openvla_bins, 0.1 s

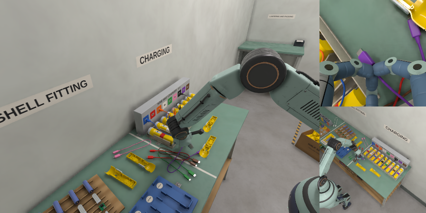R 138 189 887, 27 43 86, -34 88 -33, 0, tips 0 -6 131, 8 4 133, -9 3 133. Base. Camera 679, -4 -85 -53

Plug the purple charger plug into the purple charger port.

129 128 124 127 126 128 0 128 128 128 128 128 128 128 128 128 128 128 128
